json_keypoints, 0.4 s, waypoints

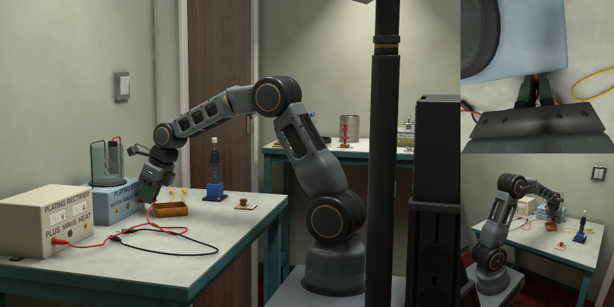R 599 -81 45, 39 1 -92, 3 -100 0, 10. Base. Camera -190 1320 416, 36 -92 -16, -93 -36 -1
{"arm": {"points": [553.0, -82.6, 156.1, 599.0, -65.8, 45.5, 599.8, -96.2, 45.4]}, "base": [0.0, 0.0, 0.000]}

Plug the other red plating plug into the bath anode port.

{"arm": {"points": [562.2, -81.7, 156.5, 611.5, -69.9, 47.3, 612.0, -89.9, 47.2]}}
